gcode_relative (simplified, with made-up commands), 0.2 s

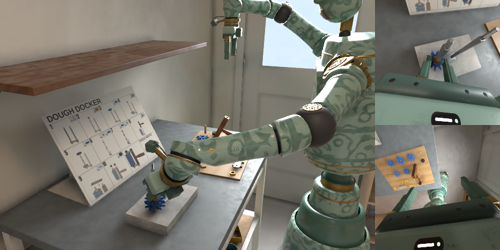R 496 -120 361, 0 0 -100, 0 -100 0, 110. L 511 601 88, 54 -33 -77, -53 -85 -1, 29. Base. Camera 179 1216 552, 34 -87 -36, -93 -36 -1

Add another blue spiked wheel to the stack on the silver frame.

T2 G91 G1 X-27.7 Y-11.2 Z10.9 A0.0 B0.0 C-1.8 S28.7
